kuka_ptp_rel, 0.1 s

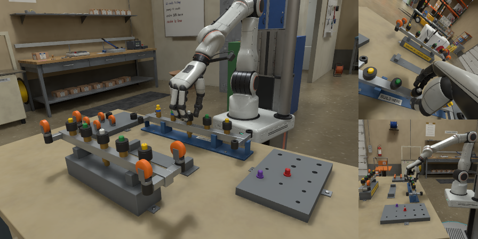R joints -17 -14 128 -28 38 18, 519 120 104, -1 -1 -100, 100 2 -1, 35, tips 22 38 176, 34 95 178, 9 95 178, -14 57 93, -30 56 85. Torso joints 403. Base. Camera 1085 815 402, -56 -76 -33, -79 61 -5

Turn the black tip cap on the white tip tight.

PTP_REL {A1 1.04, A2 0.00, A3 0.03, A4 4.64, A5 -0.70, A6 -7.21}
GRIP(35.8)
